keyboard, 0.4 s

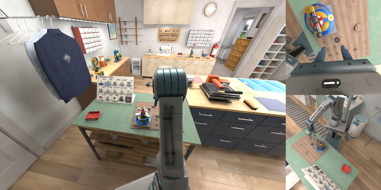R 114 494 604, -5 100 5, 33 -3 94, 50. Base. Camera 1539, 0 57 82, 100 -1 0

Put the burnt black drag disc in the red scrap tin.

> d31 f34 w18 k1 q38 l3
